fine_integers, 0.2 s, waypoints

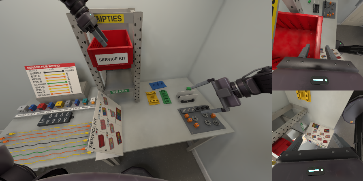R 442 -258 449, 21 61 -77, -81 -33 -49, 110. L 609 213 633, 13 -48 -87, -97 -26 0, 55. Base. Head 6 45. Camera 137 7 785, 70 7 -71, 11 -99 0
44189,-25845,44870,-21223,12276,1646,11000,60944,21285,63256,21910,-16825,5855,5467,0,0,0,1053,7864

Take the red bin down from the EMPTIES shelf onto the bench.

44193,-25821,44876,-21225,12275,1643,11000,61120,20172,61419,21909,-16821,5859,4567,-3,2,0,1059,7864
